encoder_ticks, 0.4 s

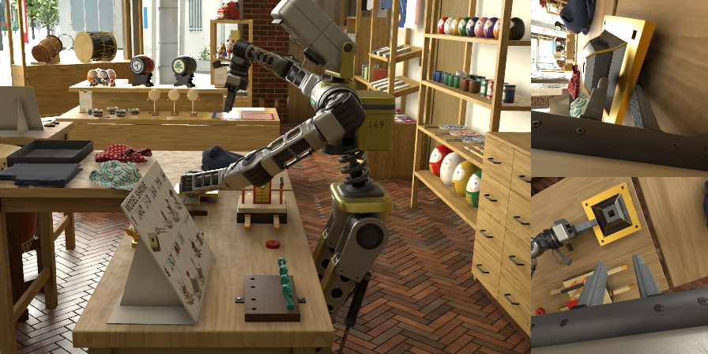R joints 119 69 -92 123 -81 98 -116, 380 -280 329, 26 -5 -97, -17 -98 0, 36. L joints 53 -8 -71 36 -57 44 -1, 493 -209 42, 0 -92 -38, 0 38 -92, 31. Torso joints 435. Base. Camera 331 1933 640, -4 -97 -24, -100 3 2
3404,2830,996,3449,1124,3169,731,36,2648,1953,1243,2453,1403,2547,2041,31,435,0,0,2048

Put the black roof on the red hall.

3404,2831,996,3449,1124,3168,731,36,2619,1946,1314,2433,1454,2583,1943,31,435,0,0,2048
